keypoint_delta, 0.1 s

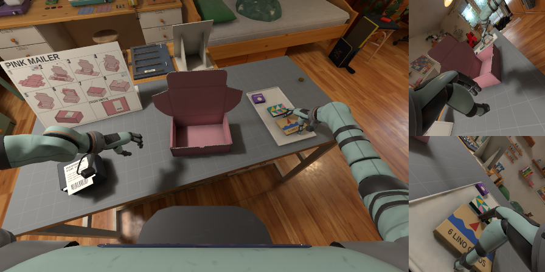R 403 609 463, 0 100 2, -38 -2 92, 81, tips 13 -14 102, 17 90 104, 4 93 103. L -239 499 269, 13 98 11, -75 17 -63, 30, tips 13 -18 105, 18 -60 105, 4 -60 105. Base. Head 0 55. Camera 626, 0 84 54, 100 0 0

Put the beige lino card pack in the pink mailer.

R500500500t500501500i500502498m500498501 L500500500497501497503499503t500500500i500500500m500500500
